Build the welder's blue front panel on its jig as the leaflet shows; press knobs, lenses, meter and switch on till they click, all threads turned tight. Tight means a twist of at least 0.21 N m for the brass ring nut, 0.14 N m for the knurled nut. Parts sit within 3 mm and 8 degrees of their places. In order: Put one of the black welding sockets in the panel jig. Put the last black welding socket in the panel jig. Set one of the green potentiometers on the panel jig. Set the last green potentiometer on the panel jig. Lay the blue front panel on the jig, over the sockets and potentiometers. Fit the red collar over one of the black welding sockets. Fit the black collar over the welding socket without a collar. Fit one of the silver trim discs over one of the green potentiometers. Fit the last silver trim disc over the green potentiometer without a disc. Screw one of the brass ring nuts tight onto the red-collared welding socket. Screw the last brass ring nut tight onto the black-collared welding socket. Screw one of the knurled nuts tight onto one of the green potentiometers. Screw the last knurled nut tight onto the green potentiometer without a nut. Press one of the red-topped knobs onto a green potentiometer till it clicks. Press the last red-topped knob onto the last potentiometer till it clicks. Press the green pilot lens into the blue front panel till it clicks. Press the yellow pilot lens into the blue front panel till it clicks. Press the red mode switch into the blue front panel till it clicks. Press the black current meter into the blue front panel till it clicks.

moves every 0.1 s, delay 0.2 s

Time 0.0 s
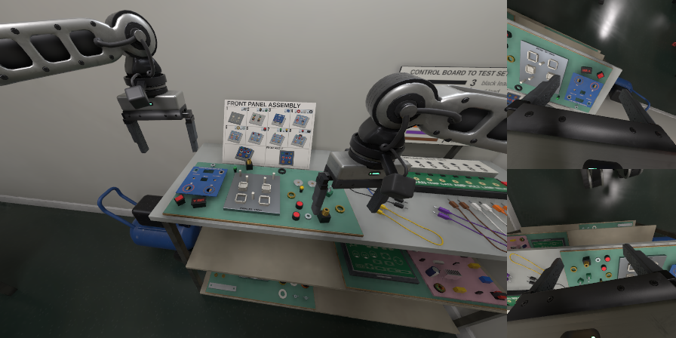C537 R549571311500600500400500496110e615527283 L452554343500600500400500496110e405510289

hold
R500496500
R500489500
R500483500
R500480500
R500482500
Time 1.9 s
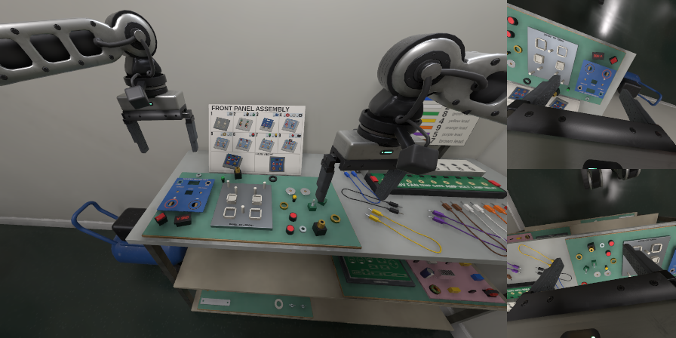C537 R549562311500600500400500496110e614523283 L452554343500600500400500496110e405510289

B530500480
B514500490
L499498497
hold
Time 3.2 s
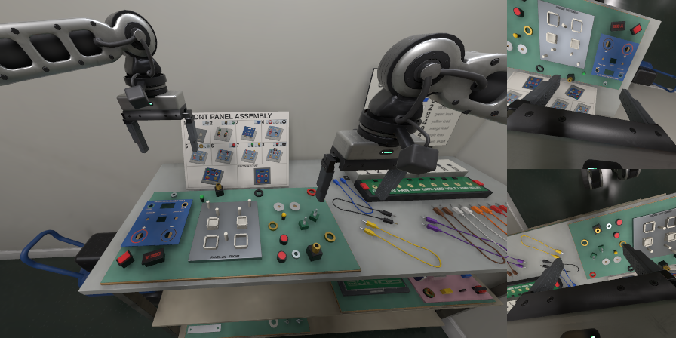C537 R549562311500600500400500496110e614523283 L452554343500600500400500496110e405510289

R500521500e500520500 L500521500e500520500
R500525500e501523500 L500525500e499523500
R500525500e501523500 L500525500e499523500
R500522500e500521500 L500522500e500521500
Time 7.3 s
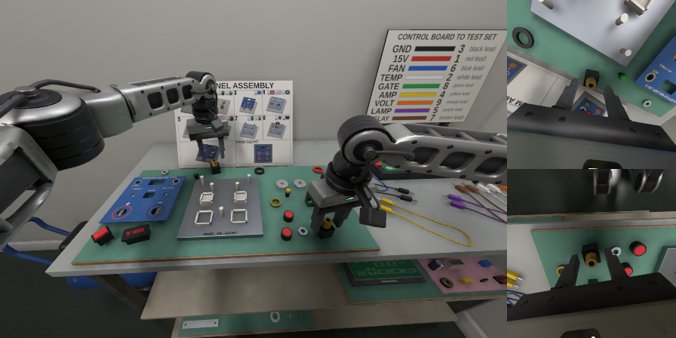C537 R543586310500600500403500476047e612533287 L470578370500600500405500470048e437524305

hold
R500500500500500500473
hold
hold
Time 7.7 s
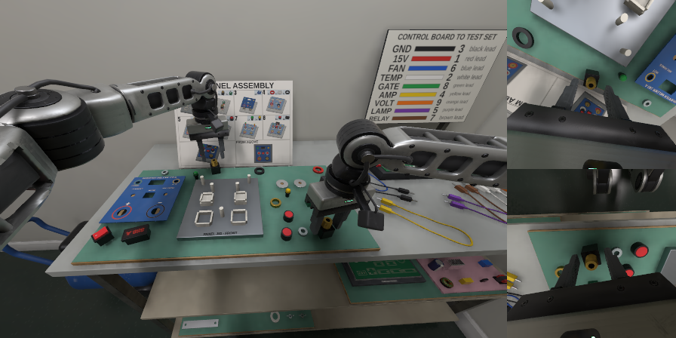C537 R543587310500600500403500476047e612534287 L470578370500600500405500470048e437524305

hold
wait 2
R500493500
R498485500500501500500e497490502
R484480502500502500500e488488512
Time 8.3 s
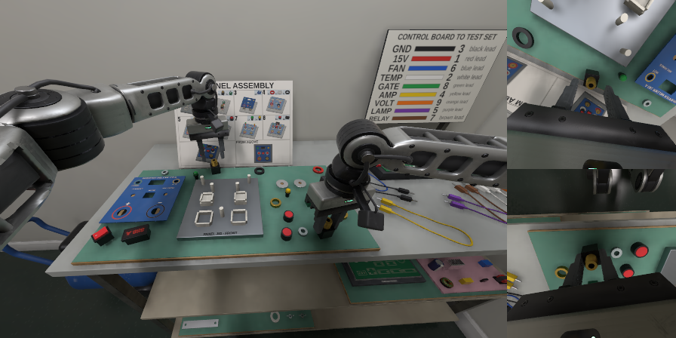C537 R543587310500600500403500476029e612534287 L470578370500600500405500470048e437524305

R468480505500504500500e473488524
R455483507500505500500e461489531
R450486508500505500500e455491531
R447490508500505501500e451493528
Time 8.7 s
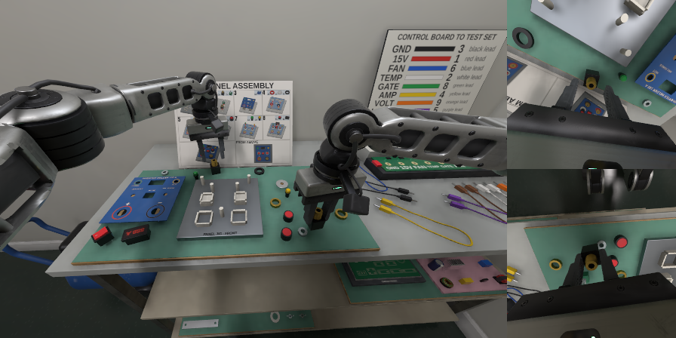C537 R534579312500600500402500481029e606530292 L470578370500600500405500470048e437524305

R447494507500506501500e452493523
R448497507501506501500
R450500508501505500500
R458503507501505500500
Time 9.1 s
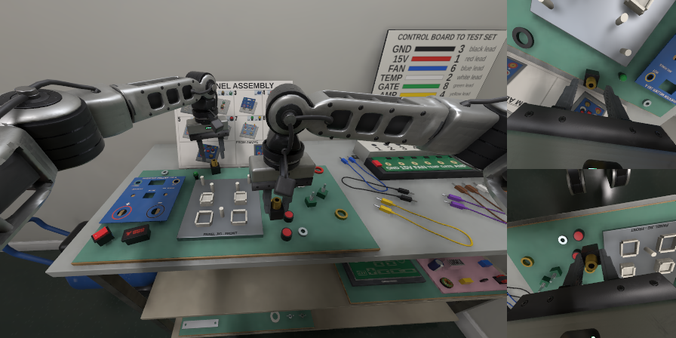C537 R512575315500600499401500489029e586526305 L470578370500600500405500470048e437524305

R467506505500504501500
R480509503500502501500
R490509502
hold
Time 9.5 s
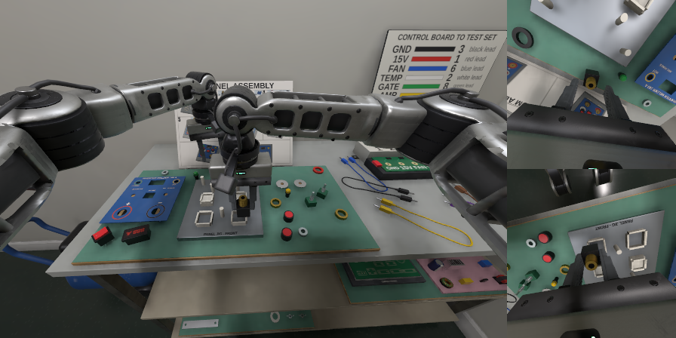C537 R497577317500600500400500495029e568526309 L470578370500600500405500470048e437524305

R499502500
hold
hold
hold
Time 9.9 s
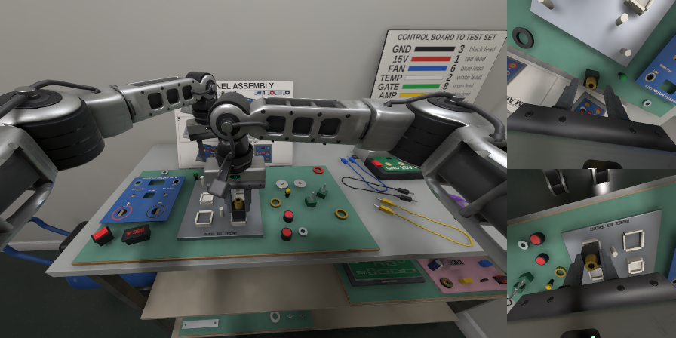C537 R494579318500600500400500495029e565527310 L470578370500600500405500470048e437524305

R500500500
R500502500500501500500
R499504500
R499505500
R500505500
R501505501
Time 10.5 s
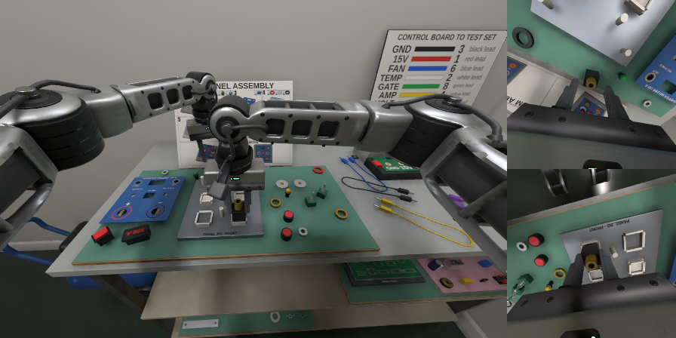C537 R493580318500600500400500496029e565528310 L470578370500600500405500470048e437524305

R500505500
R500505500
R500505500
R500504500
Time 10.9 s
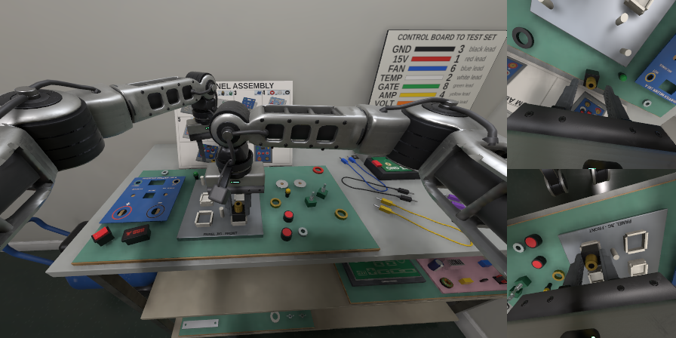C537 R494582318500600500400500496029e565529310 L470578370500600500405500470048e437524305

R500503500
hold
hold
R500500500
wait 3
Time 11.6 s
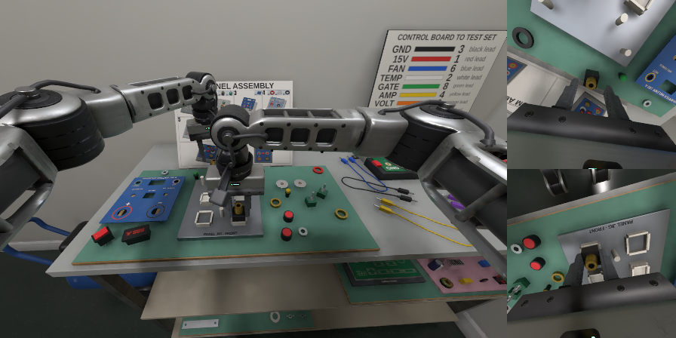C537 R494584318500600500400500496029e565530310 L470578370500600500405500470048e437524305

R500500500500500500510 L500507500500499500500
L500514500499498500500
L500519501499498500500
L501519501500499500500
L500515500
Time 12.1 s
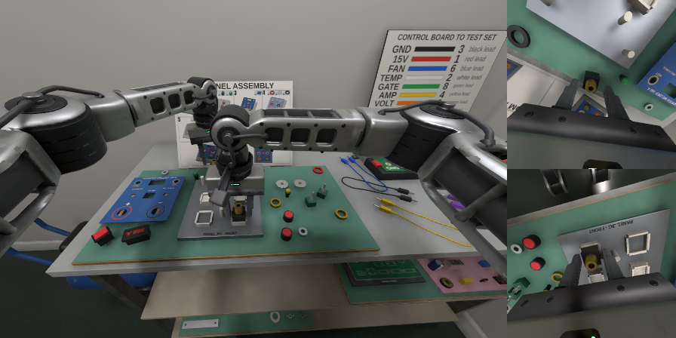C537 R494584318500600500400500496039e565530310 L470582370500600500405500468048e437525305

L500509500
L500505500
hold
hold
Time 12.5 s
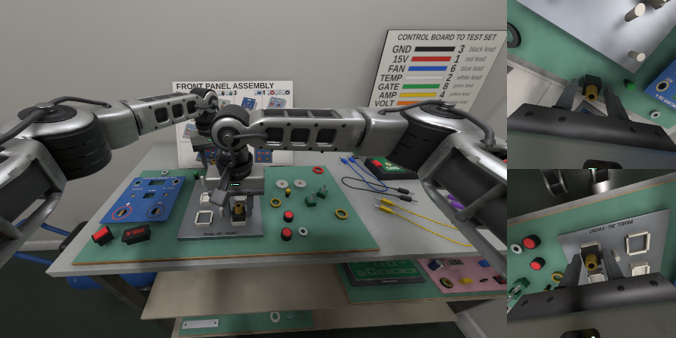C537 R494584318500600500400500496039e565530310 L470587370500600500405500468048e438528305

L500499500500500500472
hold
hold
L500500500
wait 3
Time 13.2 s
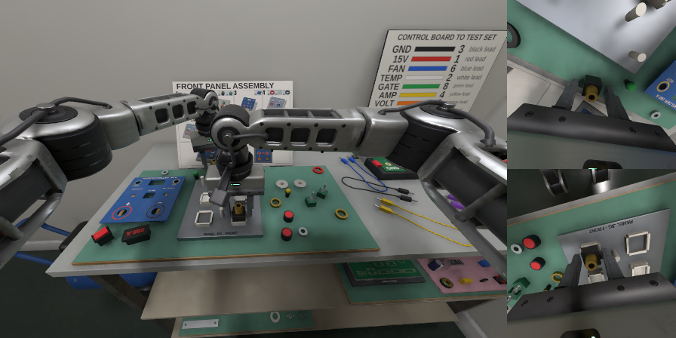C537 R494584318500600500400500496039e565530310 L470587370500600500405500468040e438529305

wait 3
R500491500
R500481499 L500499500
R500476500 L500489500
R503477501500501500500 L500478497
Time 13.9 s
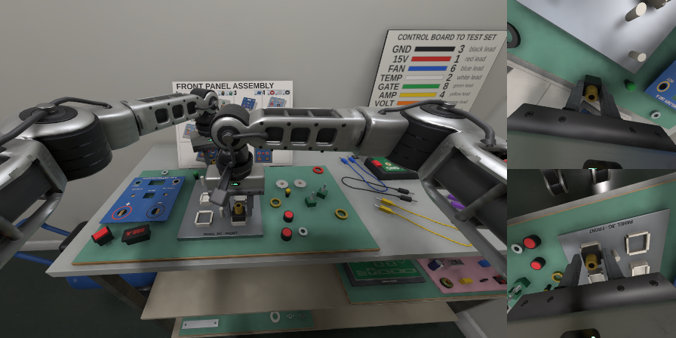C537 R494582318500600500400500496039e565529310 L470587370500600500405500468029e438529305

R515481506500506500500 L501471483500503500500
R530485512500511500500 L502470466500505500500
R542490516500515500500 L503475453500507500500
R548494519500518500500 L503484447500508500500
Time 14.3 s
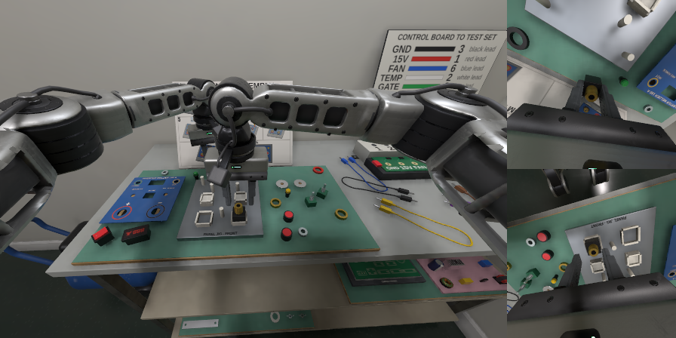C537 R496573319500600500400500499039e567524309 L470580367500600500405500469029e434524304

R551498520500520500500 L503493444499508500500
R552500520500520500500 L503498443499509500500e470491484
R552503520500519499500 L503502443499509500500e474494485
R551505520500519499500 L503506446499508500500e478498487
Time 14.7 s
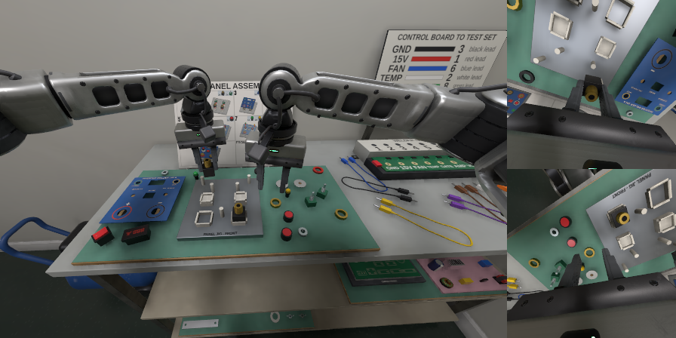C537 R513570326500600500402500521039e584524305 L471573349500600501402500479029e417517298

R550507520500519500500 L503511454499507499500e484501490
R548508519500519500503 L502513464499505500500
R541510516500516499500 L501513478499503500500
R532512513500512499500 L501511489499502500500
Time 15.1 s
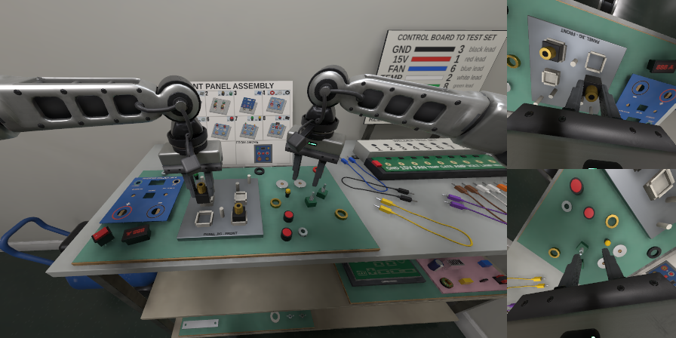C537 R535571334500600500412500548039e599526298 L472574325500600501400500491029e407516292

R520512508500507500500 L501506495
R510509504500504500500 L501502498
R503505501 L500500500
hold
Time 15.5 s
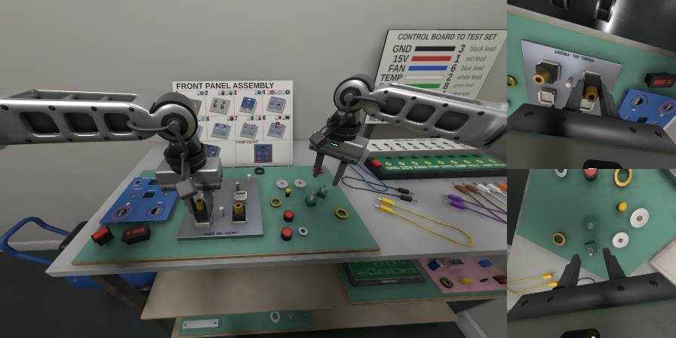C537 R552576340500600500425500566042e605529293 L473579317500600500400500495029e405517291

R500500500
hold
L500500500
L500501500
L500502500
L500504500
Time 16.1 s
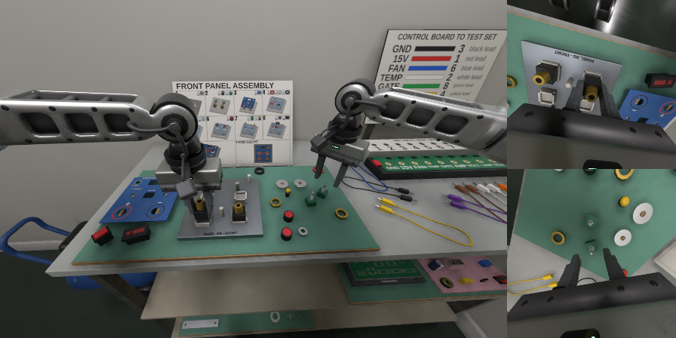C537 R553578341500600500426500567042e606529293 L473579317500600500400500495029e405517292

L500505500
L500505500
L501504500
L500505500
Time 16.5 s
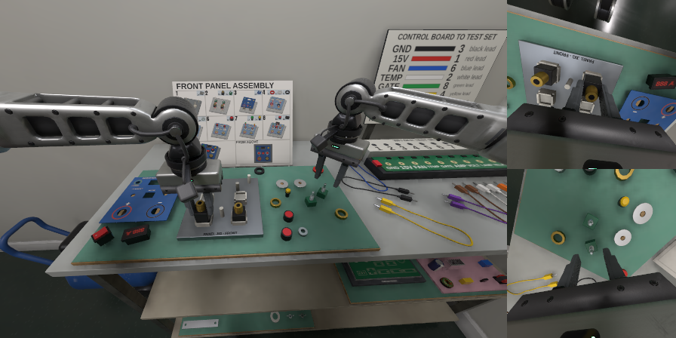C537 R553578341500600500426500567042e606529293 L473581317500600500400500495029e405518292

L500505500
L500505500
L500505500
hold
